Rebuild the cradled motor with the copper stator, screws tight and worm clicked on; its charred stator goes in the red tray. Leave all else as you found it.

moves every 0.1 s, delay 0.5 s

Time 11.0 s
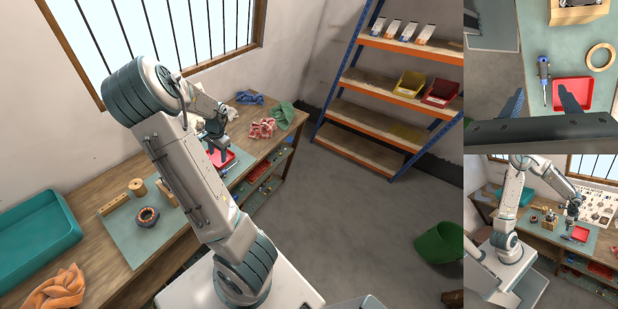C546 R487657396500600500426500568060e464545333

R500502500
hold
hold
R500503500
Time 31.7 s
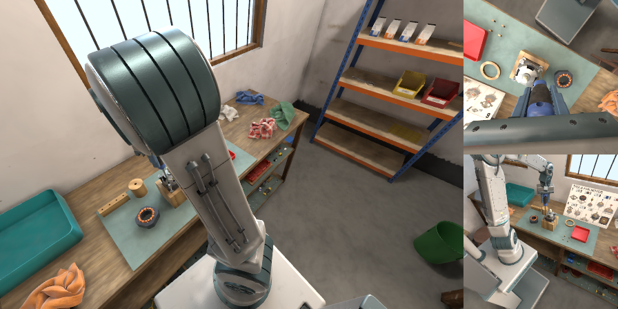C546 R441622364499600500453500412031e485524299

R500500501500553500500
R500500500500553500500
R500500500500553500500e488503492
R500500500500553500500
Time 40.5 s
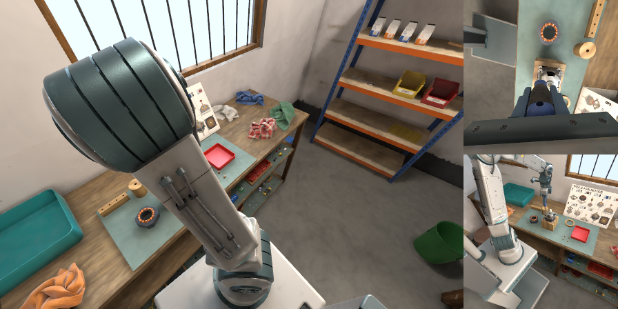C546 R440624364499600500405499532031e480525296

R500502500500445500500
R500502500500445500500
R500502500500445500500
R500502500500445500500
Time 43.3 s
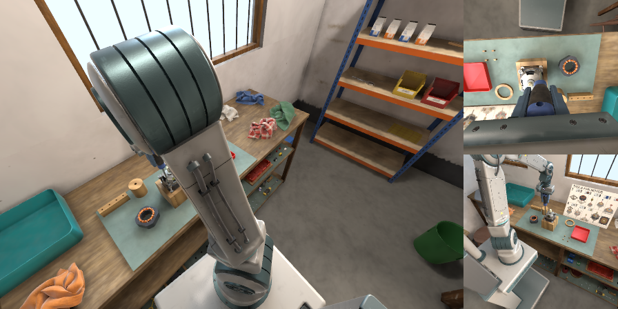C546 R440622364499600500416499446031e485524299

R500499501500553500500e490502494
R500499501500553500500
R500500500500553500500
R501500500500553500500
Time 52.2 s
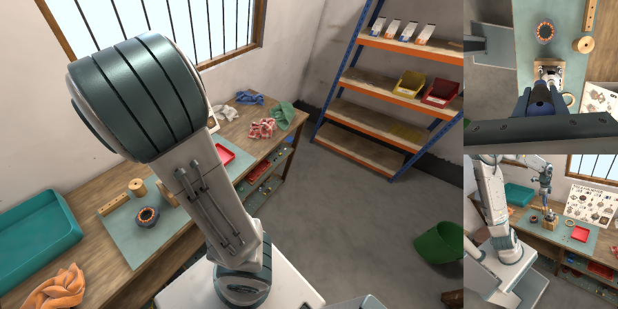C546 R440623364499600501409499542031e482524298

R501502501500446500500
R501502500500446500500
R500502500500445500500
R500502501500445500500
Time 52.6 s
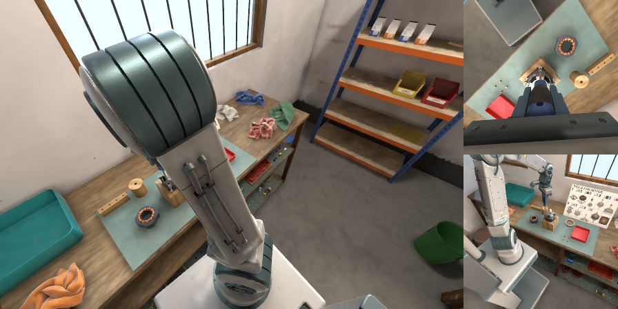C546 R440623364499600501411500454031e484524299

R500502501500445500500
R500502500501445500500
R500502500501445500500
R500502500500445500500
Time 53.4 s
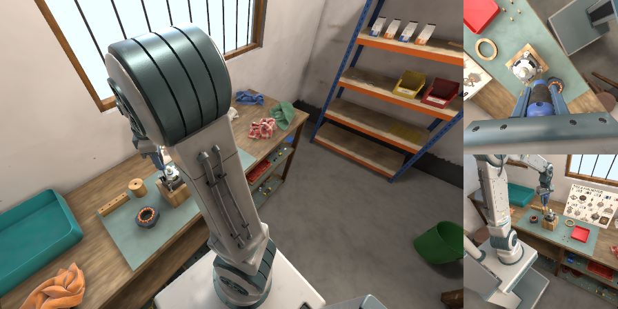C546 R440623364500600501541501409031e488524302

R500494500500491500500
R500494501500520501500
R500497501500542500500
R500499500500551500500
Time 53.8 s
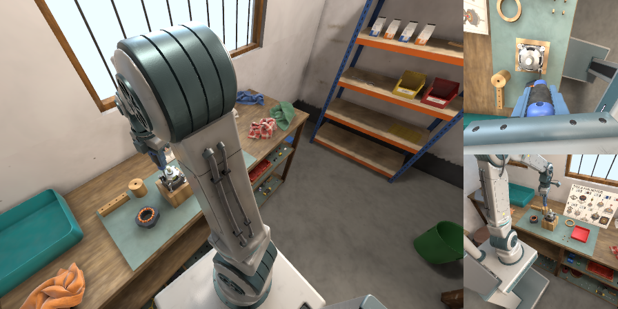C546 R440623364500600500593500464031e489523303

R500500500500552500500
R500500500500552500500
R500500500500553500500
R500500500500553500500
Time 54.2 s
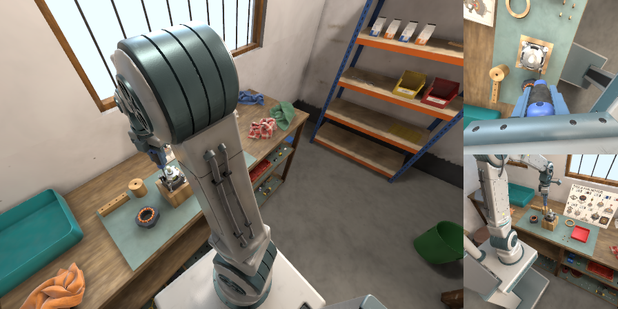C546 R440622364500600500583501445031e489523302

R501499500500553500500
R500499500500553500500
R499500500500553500500
R500500500500553500500e493501496
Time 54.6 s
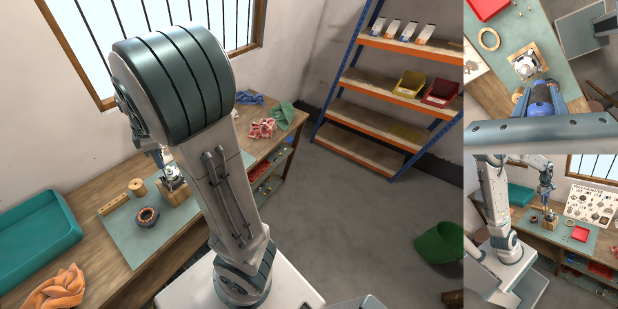C546 R440622364499600501519501402031e488523301

R500500500500553500500
R500500499500553500500
R500500500500553500500
R500500501500552500500
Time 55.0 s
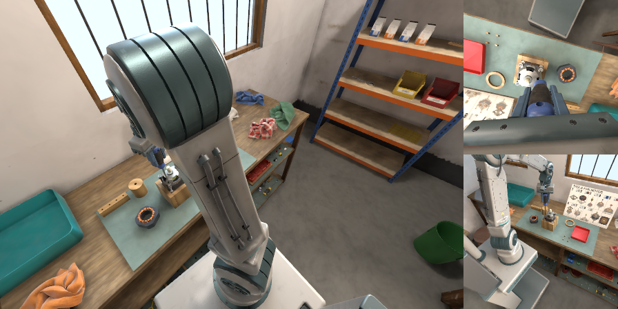C546 R440622364499600501443500418031e487523301

R500500500500552500500
R500499500500553500500
R501499500500553500500
R500500500500553500500
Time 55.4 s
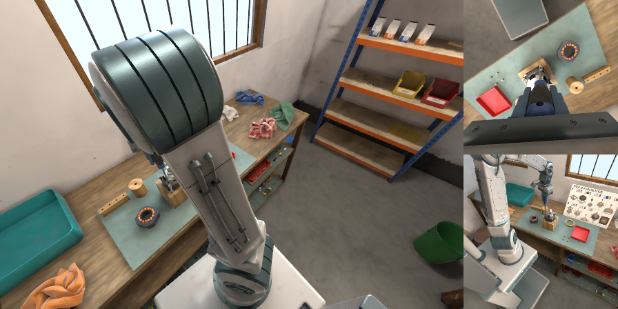C546 R440622364499600501400499494031e485524299

R500500500500553500500e491502494
R500500500500553500500
R500500500500553500500
R501500500500553500500
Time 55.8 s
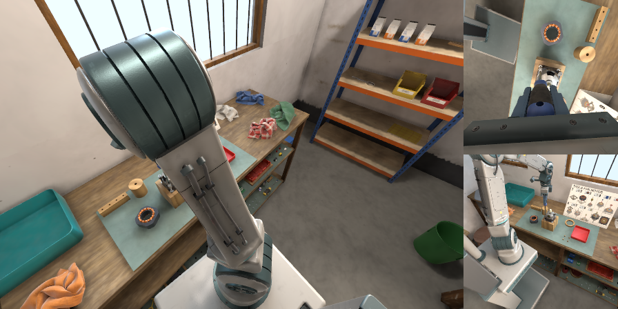C546 R440622364500600501419499559031e483524298

R500500500500549500500
R500504500501530500500
R500507500501511500500
R501505501
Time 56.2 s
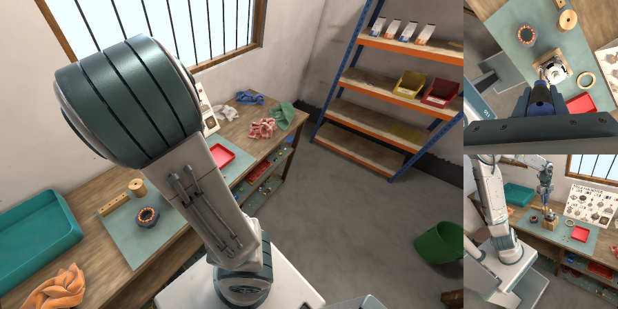C546 R440622364500600500487500599031e480525295

R500502501
hold
R500502500
R500502500500496500500
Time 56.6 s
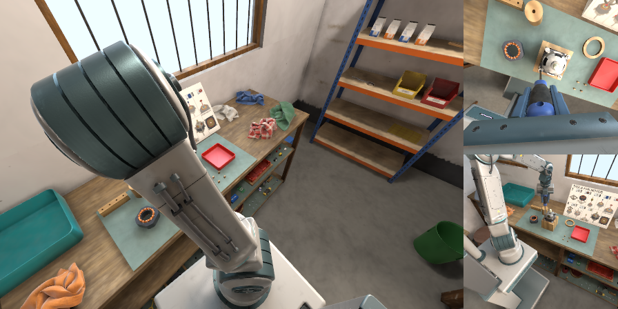C546 R440624364499600501534499594031e477526294

R500502500500477500500
R500502499500457500500
R500502499500448500500
R500502500499446500500
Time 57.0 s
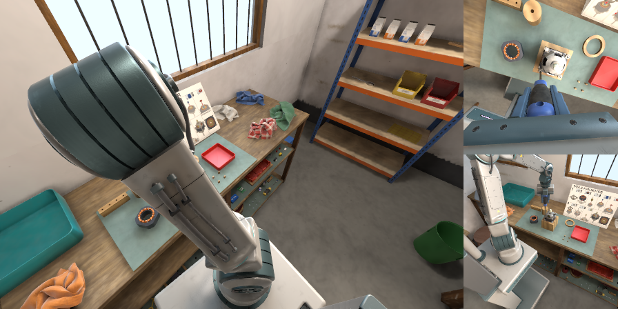C546 R440624364500600501534500594031e476526294

R500502500499445499500
R500502500500445499500
R501502500500445500500
R501502500500445500500
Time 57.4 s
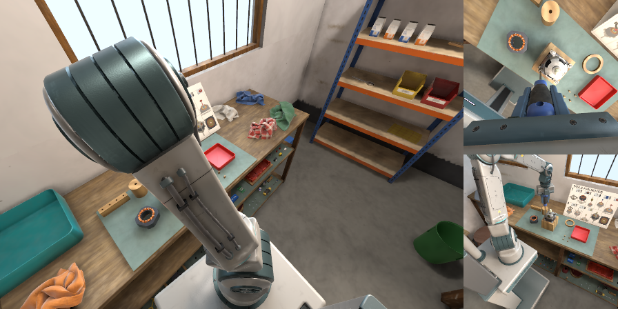C546 R440624364499600501482499598031e480525296

R501502500500446499500e502500502
R500502500500446499500
R500502500500445499500
R501502501500445500500
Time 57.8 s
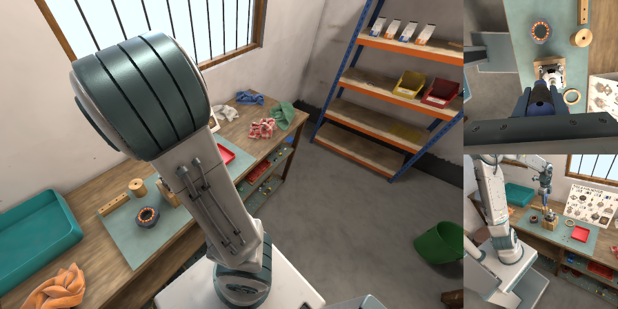C546 R440623364499600501417499555031e483524299

R501502501500445500500
R500502501501445500500
R500502501501446500500
R500502501501446500500
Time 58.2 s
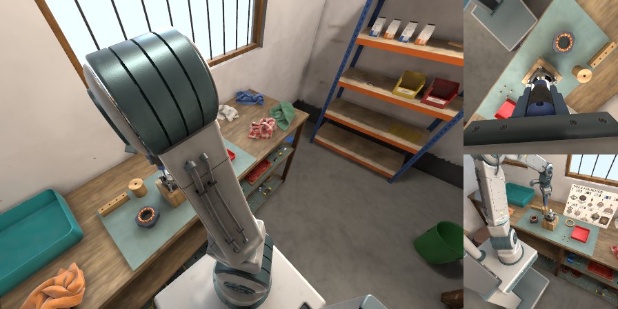C546 R440623364499600501402500478031e485524300

R500502501501445500500
R500502501501445500500
R500502501501445500500
R500502501500445500500
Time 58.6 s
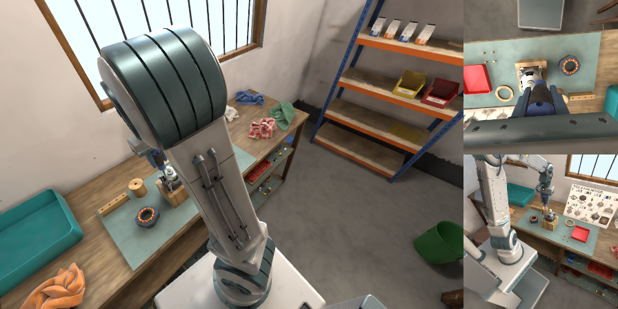C546 R440623364499600500448500414031e487524301

R499502501500446500500
R499502501500446500500e500500500
R500502500501445501500
R500501500501449501500
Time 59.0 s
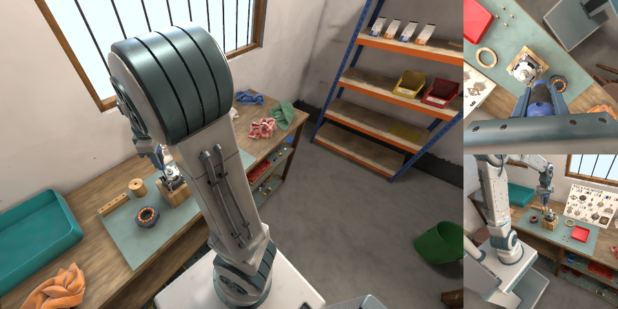C546 R440623364500600500526500404031e488523303

R500498500500468501500
R499494501500491500500
R499494501500519500500
R501497501500542500500
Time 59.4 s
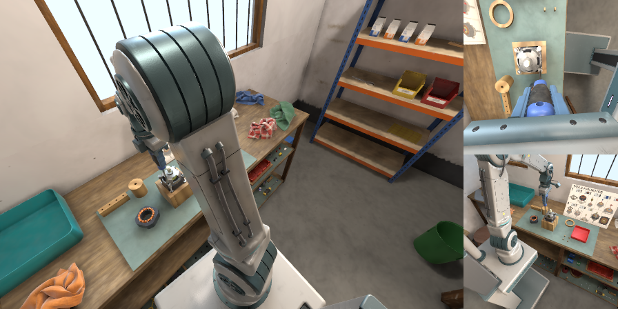C546 R440623364500600501588500452031e489523303

R501500500500551500500
R500500500500552500500
R500499500500553500500
R500499500500553500500
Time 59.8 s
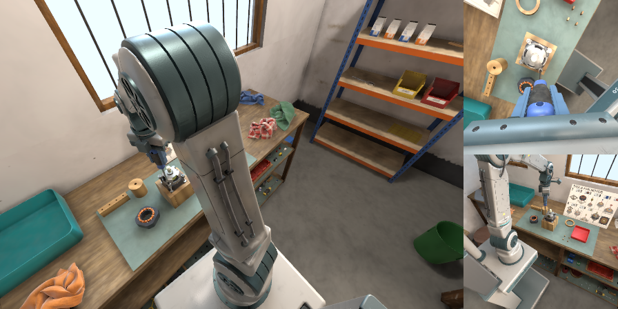C546 R440621364500600501594501465031e490523303

R500500500500553500500
R500500500500553500500
R500500500500553500500
R500500500500552500500e494500496
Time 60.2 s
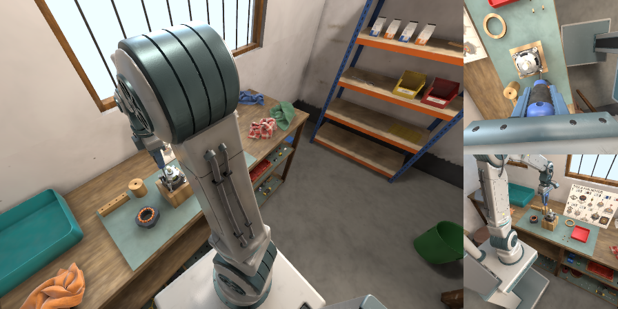C546 R441621364499600501533501406031e489523302

R500500500500553500500
R500500499500553500500
R501500500500553500500
R500499500500553500500
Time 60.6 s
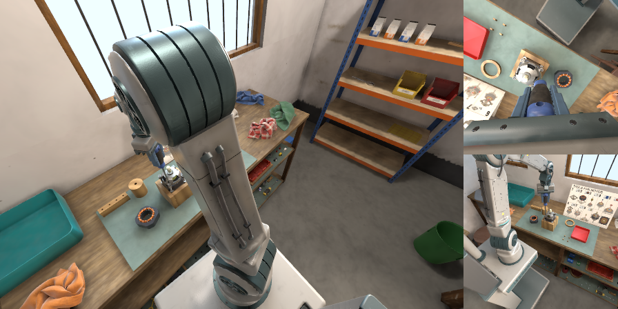C546 R441621364499600501455500411031e488523301

R499499500500553500500
R500500500500553500500
R501500500500553500500
R500500500500553500500
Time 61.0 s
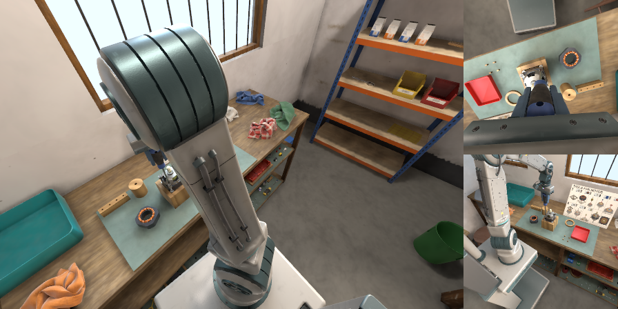C546 R441622364500600501408500460031e486524300

R500500500500552500500
R500500500500552500500e493502494
R500500500500553500500
R499499500500553500500
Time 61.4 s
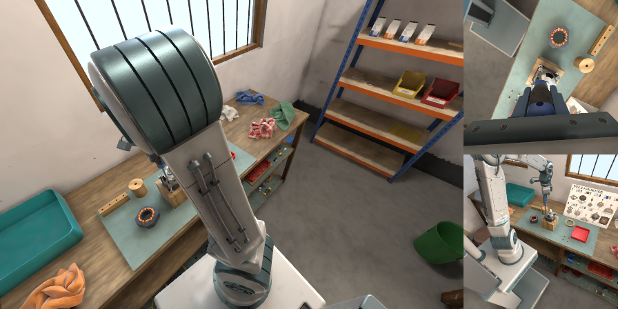C546 R441622364500600501408499539031e485524299

R500500500500553500500
R501501500501549500500
R500504500501531500500
R500507500500511500500
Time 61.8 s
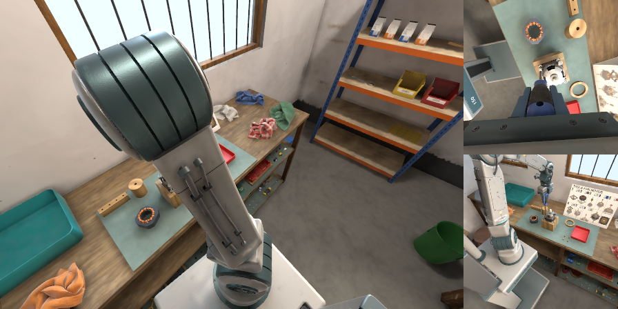C546 R440622364500600500472500596031e482524297

hold
hold
R500502500
hold
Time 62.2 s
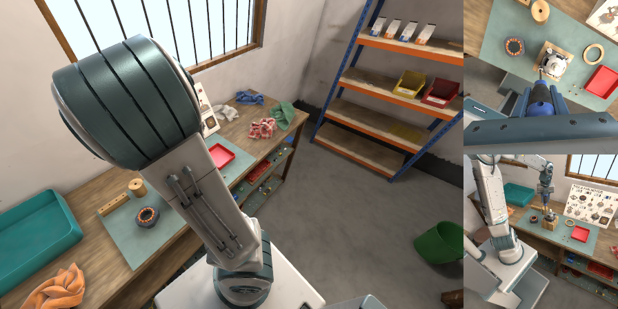C546 R440622364499600501528499596031e480525295

R500502500500496500500
R500502499500477500500
R499502499500456500500
R500502499500446500500
R500502500500445500500
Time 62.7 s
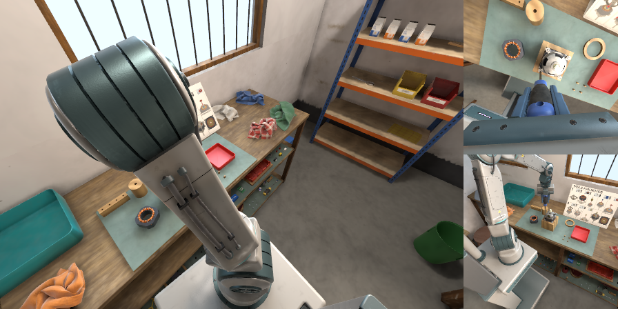C546 R440623364499600500529500596031e479525296

R500502500500445500500
R500502500500444499500
R500502500500444499500
R501502500500444500500
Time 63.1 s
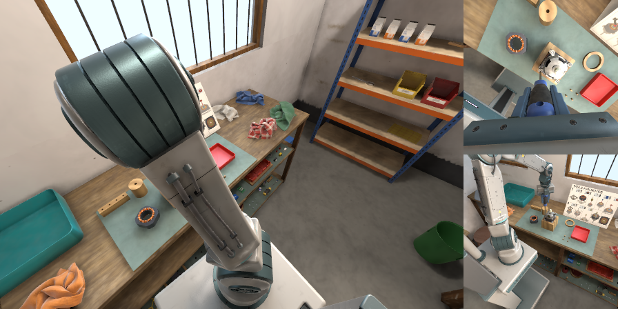C546 R440623364499600501487499599031e482524297

R501502500500444500500
R500502501500444499500
R500502501500444499500e499500502
R500502501500444500500
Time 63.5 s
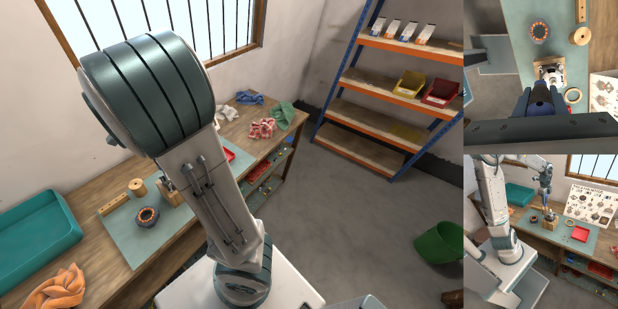C546 R440623364499600501418499558031e484524299

R500502500501444500500
R500502500501444500500
R500502501500445500500
R500502501500445500500
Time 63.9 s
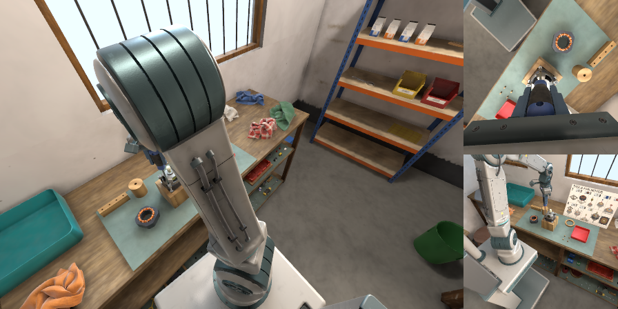C546 R440623364499600500402499479031e486524301

R500502501500444500500
R500502501501444500500
R500502501500444500500
R500502501500444500500
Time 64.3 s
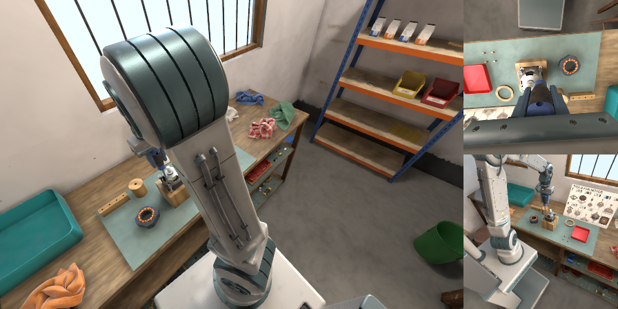C546 R440623364499600501449500414031e487524302

R500502500500444501500
R500502500500444501500
R500502500500444500500
R499502500500444500500e500500500
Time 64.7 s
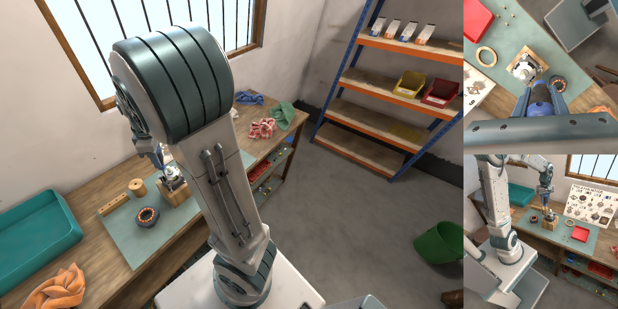C546 R440623364500600500528500404031e488524303

R499502500500444500500
R500502500500448501500
R500502500500467501500
hold
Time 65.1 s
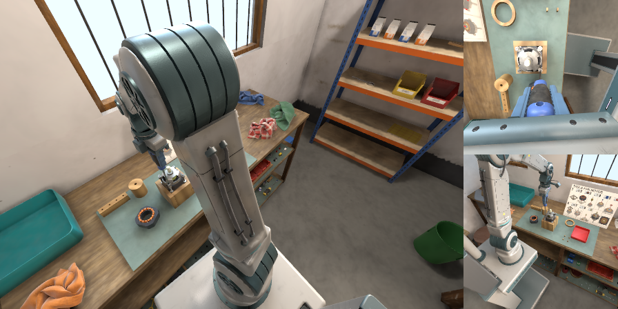C546 R440623364500600500590500456031e490523304

hold
hold
R500500500
R500498500
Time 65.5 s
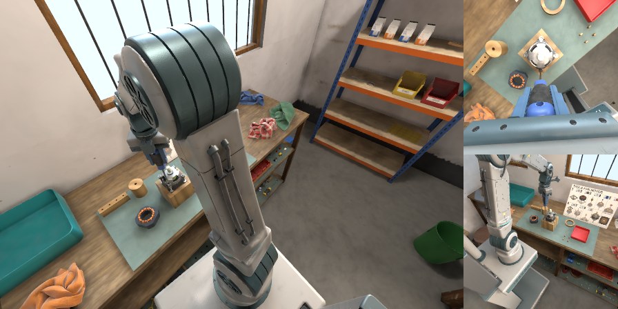C546 R440623364500600501595500530031e490523304

R500494500500502500500
R500489500500508500500
R500486500500524500500
R500484500500541500500
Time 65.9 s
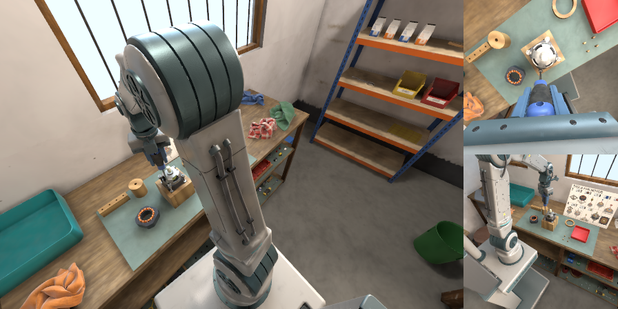C546 R440623364500600501594500534031e491523304

R499483500500549500500
R500483500500552500500
R500484500500553500500
R500483500500553500500
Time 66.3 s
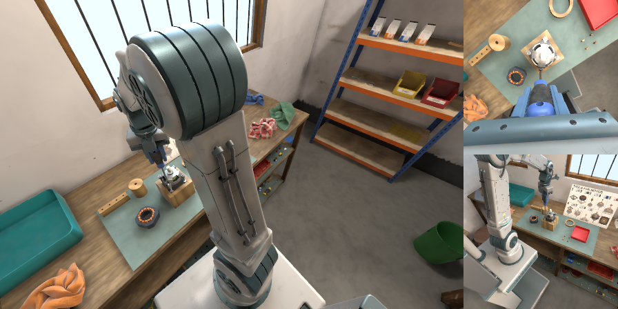C546 R440619364500600501599500517031e492523303

R500484501500553500500
R500486503500554500500
R500490506500554500500
R500494510500553500500
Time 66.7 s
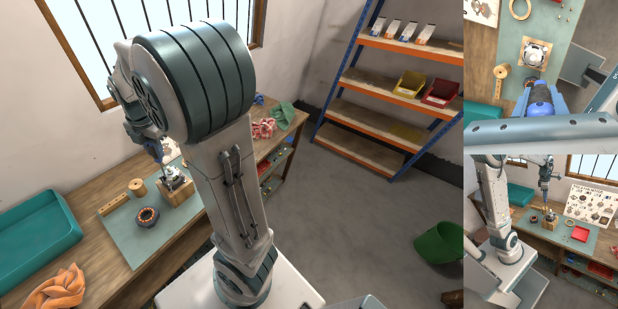C546 R440612364499600501583501444031e494522301

R499497513500553500500
R499499516500553500500
R499500517500553500500
R499500517500553500500e485504505
